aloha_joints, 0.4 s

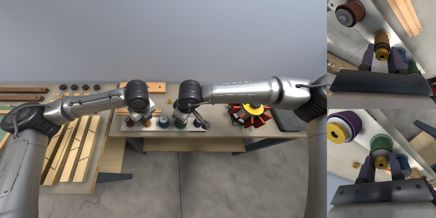R joints 98 29 -107 112 -88 76 30, 456 -85 963, 0 0 -100, -78 62 0, 33. L joints 77 31 -81 112 80 -96 118, 456 86 962, 0 0 -100, 61 -79 0, 33. Torso joints 399. Base. Head 0 61. Camera 226 0 1451, 49 0 -87, 0 -100 0
[1.348, 0.537, -1.422, 1.961, 1.405, -1.676, 2.054, 0.35, 1.713, 0.514, -1.866, 1.962, -1.542, 1.318, 0.525, 0.35, 0.399, 0.000, 0.000, 0.000, 0.000, 1.061]

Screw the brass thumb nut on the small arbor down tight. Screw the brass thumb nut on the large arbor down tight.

[1.329, 0.535, -1.400, 1.960, 1.395, -1.694, 2.369, 0.21, 1.715, 0.514, -1.869, 1.964, -1.543, 1.314, 0.210, 0.22, 0.399, 0.000, 0.000, 0.000, 0.000, 1.060]
